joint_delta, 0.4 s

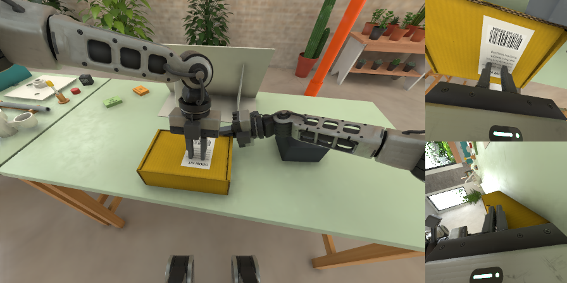R joints 65 41 -89 90 -29 32 0, 475 -2 69, 10 95 -30, -2 -30 -95, 4. L joints 106 18 -113 98 -64 76 64, 375 42 93, -21 3 -98, -13 -99 0, 22. Torso joints 317. Base. Head 0 48. Camera 118 0 428, 67 0 -74, 0 -100 0

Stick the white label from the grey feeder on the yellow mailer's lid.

R499499500499500502500503 L481477500421498516452500 B500500500 E500500
